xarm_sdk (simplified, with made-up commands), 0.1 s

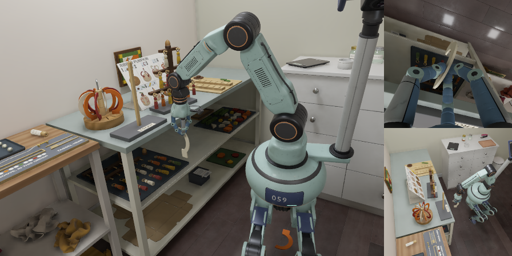R -87 -455 751, -8 -6 -99, 86 -52 -4, 1, tips 0 -12 146, 5 3 146, -7 3 146. Base. Camera 1022 -37 1283, -87 -29 -40, -29 96 -7
arm.set_servo_cartesian([-87.2, -455.2, 751.3, -177.7, 5.5, 59.1])
arm.set_gripper_position(6)
arm.move_thumb(0.0, -11.6, 146.1)
arm.move_index(5.1, 3.4, 145.8)
arm.move_middle(-7.1, 3.4, 145.7)
base.move(0.0, 0.0, 0.0)

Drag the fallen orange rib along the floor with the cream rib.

arm.set_servo_cartesian([-121.0, -438.7, 725.3, -175.9, 3.1, 56.2])
arm.set_gripper_position(42)
arm.move_thumb(0.0, 8.4, 134.1)
arm.move_index(-6.9, -13.6, 133.8)
arm.move_middle(1.9, -10.6, 137.7)
base.move(-0.2, -0.2, 0.0)
